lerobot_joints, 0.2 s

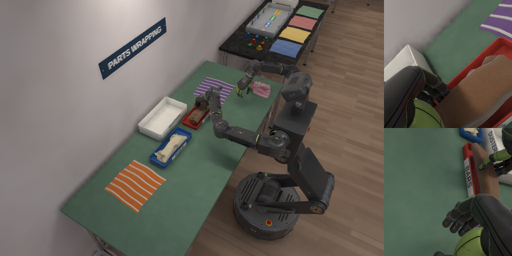R joints 77 68 -61 113 99 -81 -15, 413 -259 136, -9 -15 -99, 50 85 -17, 37, tips 15 21 124, 21 73 125, 4 73 125, -12 74 121, -28 75 109. L joints 84 5 -79 63 51 -73 51, 633 -41 82, -1 1 -100, -99 15 1, 45, tips 20 -11 125, 21 -72 127, 4 -70 127, -13 -68 122, -28 -61 109. Torso joints 342. Base. Camera -76 1225 1407, 37 -58 -73, -85 -52 -1
{"right_j1.pos": 77.1, "right_j2.pos": 67.7, "right_j3.pos": -60.9, "right_j4.pos": 113.2, "right_j5.pos": 99.0, "right_j6.pos": -81.2, "right_j7.pos": -14.6, "right_grip.pos": 39, "right_thumb_x.pos": 14.9, "right_thumb_y.pos": 20.6, "right_thumb_z.pos": 124.0, "right_index_x.pos": 21.1, "right_index_y.pos": 73.4, "right_index_z.pos": 125.1, "right_middle_x.pos": 3.7, "right_middle_y.pos": 72.9, "right_middle_z.pos": 125.4, "right_ring_x.pos": -12.2, "right_ring_y.pos": 73.7, "right_ring_z.pos": 121.5, "right_little_x.pos": -27.6, "right_little_y.pos": 75.3, "right_little_z.pos": 109.2, "left_j1.pos": 83.8, "left_j2.pos": 4.5, "left_j3.pos": -78.7, "left_j4.pos": 62.9, "left_j5.pos": 51.5, "left_j6.pos": -72.6, "left_j7.pos": 51.0, "left_grip.pos": 47, "left_thumb_x.pos": 20.4, "left_thumb_y.pos": -10.7, "left_thumb_z.pos": 124.9, "left_index_x.pos": 21.2, "left_index_y.pos": -72.2, "left_index_z.pos": 126.7, "left_middle_x.pos": 3.8, "left_middle_y.pos": -70.1, "left_middle_z.pos": 127.1, "left_ring_x.pos": -12.9, "left_ring_y.pos": -67.8, "left_ring_z.pos": 121.6, "left_little_x.pos": -27.6, "left_little_y.pos": -60.8, "left_little_z.pos": 109.3, "t1.pos": 342.0, "forward.pos": 0.0, "left.pos": 0.0, "turn_left.pos": 0.0}

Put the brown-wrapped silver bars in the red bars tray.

{"right_j1.pos": 77.1, "right_j2.pos": 67.8, "right_j3.pos": -60.8, "right_j4.pos": 113.3, "right_j5.pos": 99.0, "right_j6.pos": -81.2, "right_j7.pos": -14.5, "right_grip.pos": 39, "right_thumb_x.pos": 14.8, "right_thumb_y.pos": 20.7, "right_thumb_z.pos": 124.0, "right_index_x.pos": 21.1, "right_index_y.pos": 73.3, "right_index_z.pos": 125.1, "right_middle_x.pos": 3.7, "right_middle_y.pos": 72.8, "right_middle_z.pos": 125.4, "right_ring_x.pos": -12.2, "right_ring_y.pos": 73.7, "right_ring_z.pos": 121.4, "right_little_x.pos": -27.3, "right_little_y.pos": 75.3, "right_little_z.pos": 109.4, "left_j1.pos": 82.3, "left_j2.pos": 1.8, "left_j3.pos": -78.9, "left_j4.pos": 55.9, "left_j5.pos": 50.5, "left_j6.pos": -68.4, "left_j7.pos": 48.2, "left_grip.pos": 32, "left_thumb_x.pos": 20.1, "left_thumb_y.pos": -60.1, "left_thumb_z.pos": 108.9, "left_index_x.pos": 20.4, "left_index_y.pos": -43.8, "left_index_z.pos": 117.4, "left_middle_x.pos": 4.3, "left_middle_y.pos": -52.5, "left_middle_z.pos": 120.8, "left_ring_x.pos": -12.1, "left_ring_y.pos": -62.5, "left_ring_z.pos": 120.8, "left_little_x.pos": -27.6, "left_little_y.pos": -59.8, "left_little_z.pos": 109.3, "t1.pos": 342.1, "forward.pos": 0.0, "left.pos": 0.0, "turn_left.pos": 0.0}
